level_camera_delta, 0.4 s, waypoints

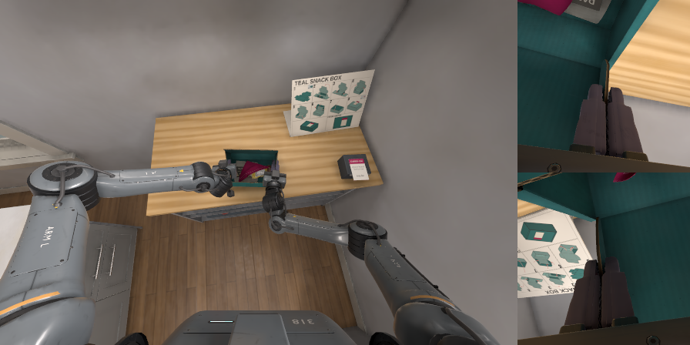R 77 737 331, 10 32 94, -99 -4 12, 6. L -142 719 325, -3 70 71, -100 4 -8, 6. Base. Head 0 69. Camera 874, 0 93 36, 100 0 0

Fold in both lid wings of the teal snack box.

R505513490517487492494 L493514487517513506494 B500500500
